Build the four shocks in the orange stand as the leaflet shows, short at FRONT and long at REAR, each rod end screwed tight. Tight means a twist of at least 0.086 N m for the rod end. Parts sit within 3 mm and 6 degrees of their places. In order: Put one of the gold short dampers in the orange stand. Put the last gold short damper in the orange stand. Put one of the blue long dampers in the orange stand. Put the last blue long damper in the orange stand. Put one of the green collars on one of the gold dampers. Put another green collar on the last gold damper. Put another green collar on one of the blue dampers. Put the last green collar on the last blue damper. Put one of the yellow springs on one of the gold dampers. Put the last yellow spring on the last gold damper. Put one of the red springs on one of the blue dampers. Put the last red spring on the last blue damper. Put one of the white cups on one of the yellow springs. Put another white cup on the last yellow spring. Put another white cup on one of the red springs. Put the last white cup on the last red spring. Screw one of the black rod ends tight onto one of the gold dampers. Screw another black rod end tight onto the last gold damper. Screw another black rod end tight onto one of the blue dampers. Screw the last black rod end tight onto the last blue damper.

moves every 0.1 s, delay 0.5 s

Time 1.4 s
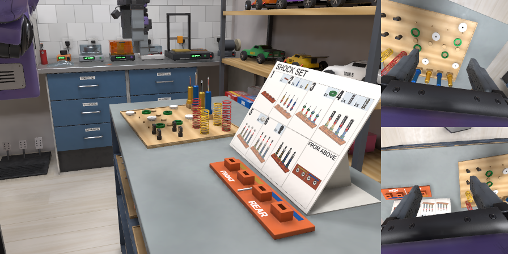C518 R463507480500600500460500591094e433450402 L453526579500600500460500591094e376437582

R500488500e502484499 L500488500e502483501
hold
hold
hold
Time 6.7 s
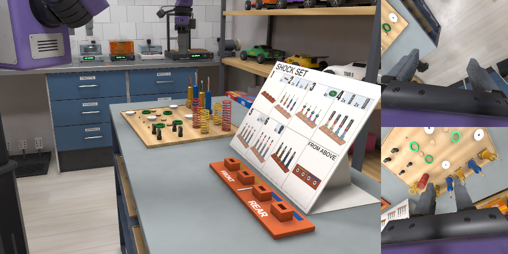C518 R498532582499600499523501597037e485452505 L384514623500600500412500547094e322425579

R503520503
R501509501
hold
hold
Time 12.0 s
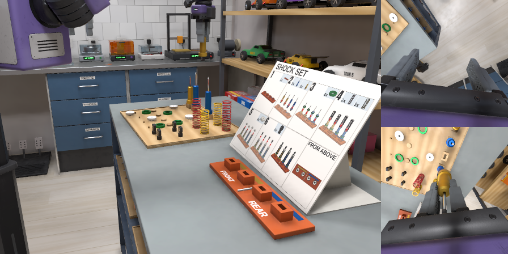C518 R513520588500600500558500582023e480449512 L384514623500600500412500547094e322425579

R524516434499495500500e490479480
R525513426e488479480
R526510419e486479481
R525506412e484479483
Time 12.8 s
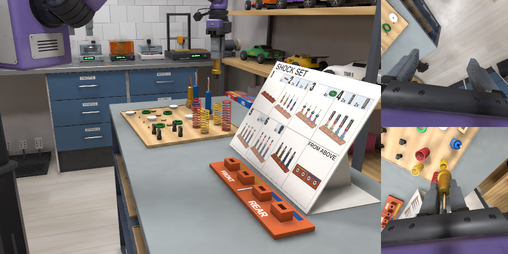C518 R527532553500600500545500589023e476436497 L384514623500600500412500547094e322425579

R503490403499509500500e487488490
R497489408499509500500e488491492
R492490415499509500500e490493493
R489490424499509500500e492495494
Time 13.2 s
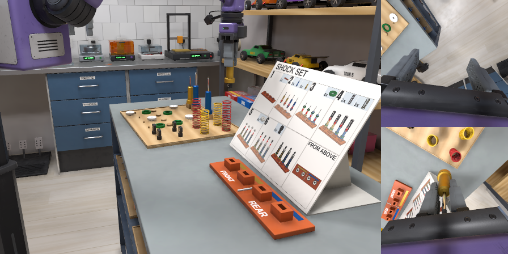C518 R534533521500600500547500588023e470430491 L384514623500600500412500547094e322425579

R487491434499508500500e494496495
R486493445499507500500e496497496
R487495456499506500500e497498497
R489496468e499498498
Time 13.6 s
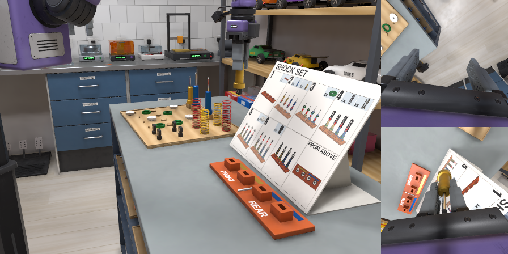C518 R536530488500600500557499582023e466426487 L384514623500600500412500547094e322425579

R493497481500503501500e500499499
R496498491
hold
R500499500499500500500
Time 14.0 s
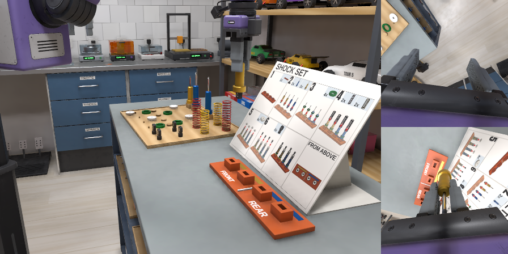C518 R531527465501600500564499577023e464425485 L384514623500600500412500547094e322425579

hold
hold
hold
hold
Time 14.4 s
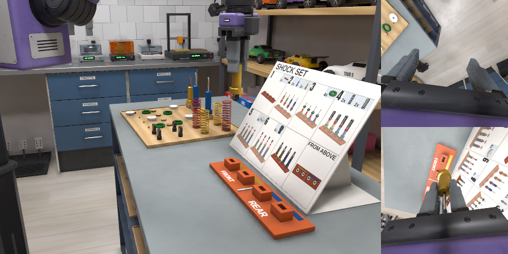C518 R529526458500600500567500574023e464425485 L384514623500600500412500547094e322425579

R499509500e505504503
R499520500e512509508
R499534500e521516513
R500544500e525520510
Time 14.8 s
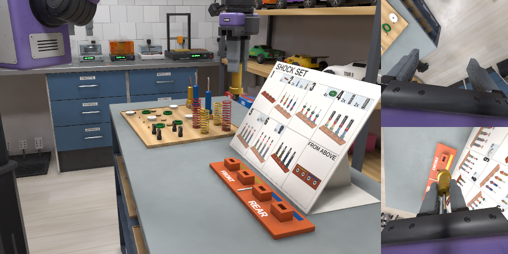C518 R529526458500600499567500574023e464425485 L384514623500600500412500547094e322425579

R500551500e527522502
R500553500e526523494
R500552500e525524490
R499550499e524525489
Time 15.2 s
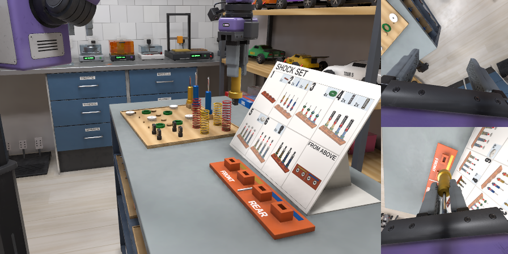C518 R529532458500600499567500574023e467427487 L384514623500600500412500547094e322425579

R499543500e520522490
R499533500e516518492
R499520500
hold
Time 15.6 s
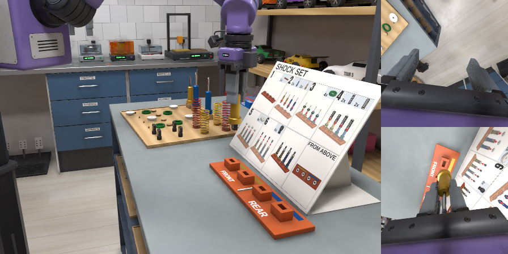C518 R529550458500600499567501574023e477435487 L384514623500600500412500547094e322425579

hold
hold
hold
hold
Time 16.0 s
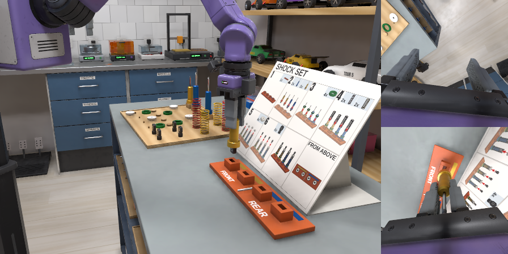C518 R529563458500600499567501574023e483442484 L384514623500600500412500547094e322425579

R500502501
R499504501
R498506501
R498506501
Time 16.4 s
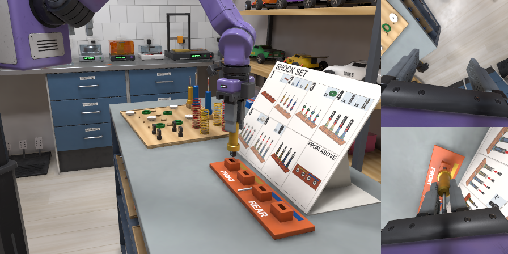C518 R529564458500600499567500574023e483443484 L384514623500600500412500547094e322425579

R499506500
R500506500
R500506500
R500507500
R499507500
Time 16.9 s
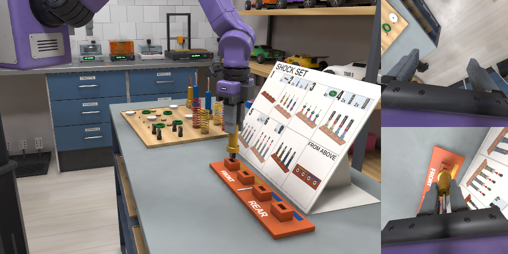C518 R528566458500600499567500574023e484443483 L384514623500600500412500547094e322425579

R499507500
R499506500
R500506500
R500507500
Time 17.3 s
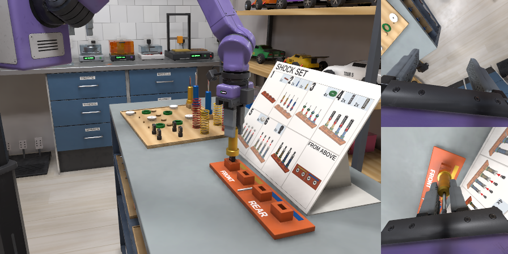C518 R528568459500600499567500574023e485445483 L384514623500600500412500547094e322425579

R500506500
hold
hold
R500500500500500500514
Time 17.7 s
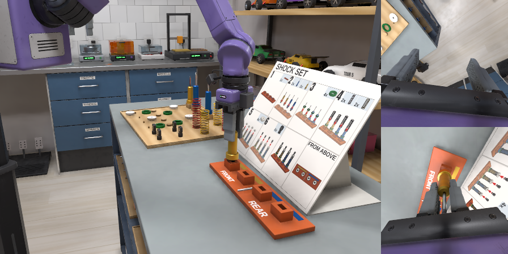C518 R528570458500600499567500574023e486446482 L384514623500600500412500547094e322425579

hold
hold
R500500500
hold
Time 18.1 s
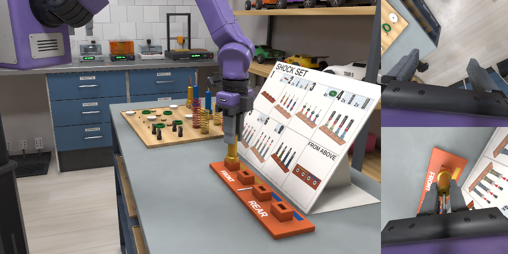C518 R528572458500600499567500575023e487448482 L384514623500600500412500547094e322425579

hold
R500490500
R500479500
R500460500
R499447501
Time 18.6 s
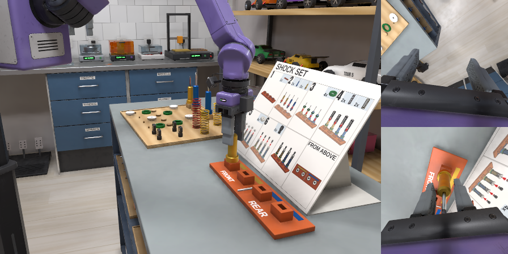C518 R528572459500600499567500575037e487448482 L384514623500600500412500547094e322425579

R499437505500499500500
R498439512500497499500
R497453530499493499500
R495472547498489498500
R494488560498486498500
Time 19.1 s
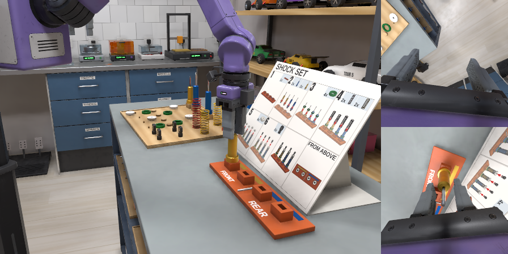C518 R528564458500600499567500575037e482441484 L385514623500600500412500547094e322425579

R494497565498484498500
R494500567498484497500
R493500567498484497500
R492500566499484497500
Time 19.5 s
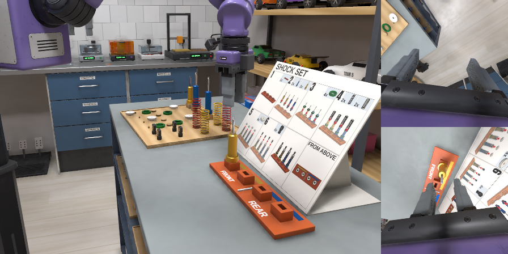C518 R528544464502600499563499578037e471430492 L384514623500600500412500547094e322425579

R492500567499484497500
R492500567499484496500
R492500567499484496500e480504530
R492500567500484496500e480506528
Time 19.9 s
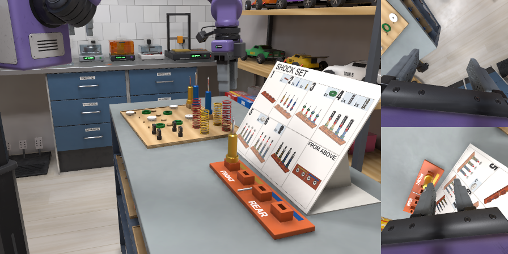C518 R526543487506600497548500588037e464428504 L384514623500600500412500547094e322425579

R491500567500484496500
R490500567500484496500
R490500566500484496500
R490500566501484497500
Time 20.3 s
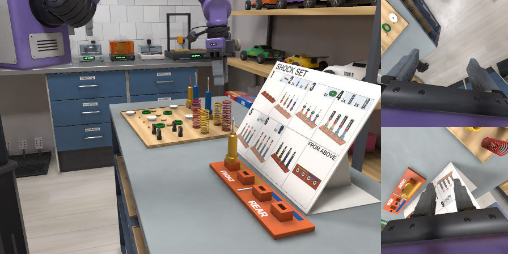C518 R523543510511599496530501595037e457429514 L384514623500600500412500547094e322424579

R489500567501484497500
R489500567501483496500
R488500567501483496500
R487500567501483496500
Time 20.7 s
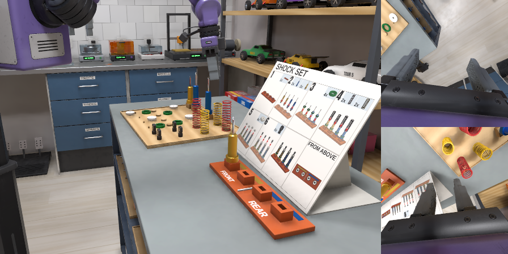C518 R520543533516599498511501599037e450432523 L384514623500600500412500547094e322425579

R486500567501484496500
R486500567502483496500
R486501567502483496500
R486500566502483496500
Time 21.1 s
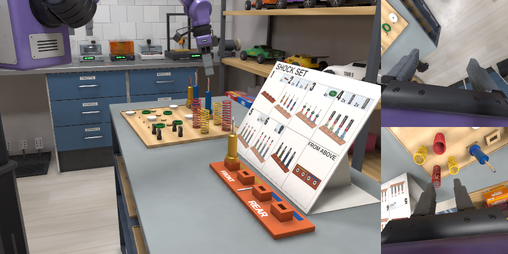C518 R516543556520598501491500600037e445436530 L384514623500600500412500547094e322425579

R485500566502483496500
R484500567503483496500
R483501566503483496500
R484507562503484496500
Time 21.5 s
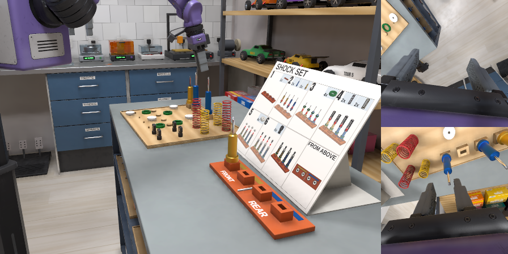C518 R511543580524597507472500596037e442442537 L384514623500600500412500547094e322425579

R486515555503486497500
R491522538502490498500
R496524521
R500518507501498499500
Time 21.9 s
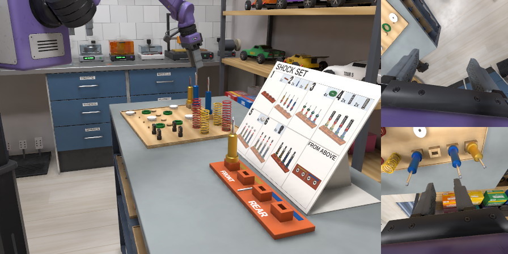C518 R506543603526596514453500588037e441450543 L384514623500600500412500547094e322425579

hold
hold
hold
hold
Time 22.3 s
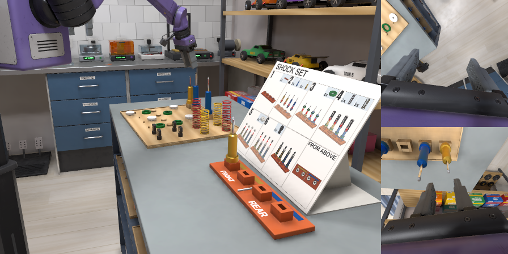C518 R501549620527594520440500580037e443461548 L384514623500600500412500547094e322425579

R499507500
R498516499
R498530499
R499539499
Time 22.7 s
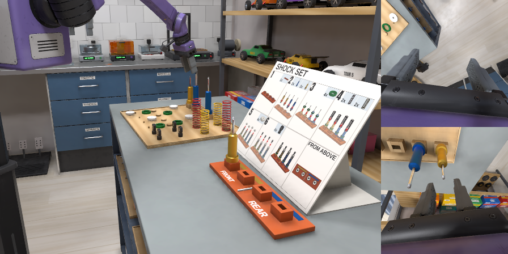C518 R501552621527594521439500580037e443462548 L384514623500600500412500547094e322425579

R500543500
R501541500
R501531500
R500521499
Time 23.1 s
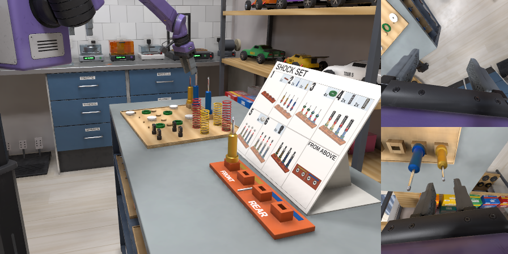C518 R501555621527594521439500580037e443465549 L384514623500600500412500547094e322425579

hold
R499504500
hold
R500500500
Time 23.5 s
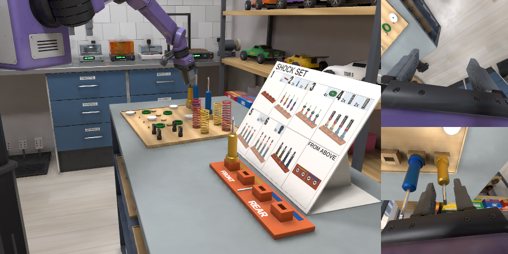C518 R501569621527594520439500580037e445475551 L384514623500600500412500547094e322425579

hold
R500500500500500500463
hold
hold
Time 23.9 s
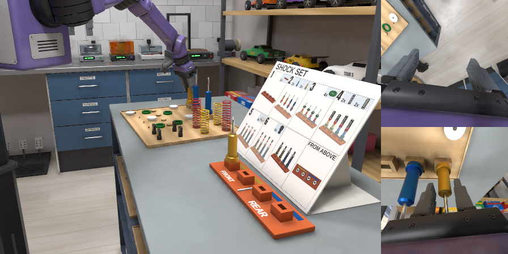C518 R500573621527594521439500580037e446476551 L384514623500600500412500547094e322425579

hold
hold
hold
R500491500
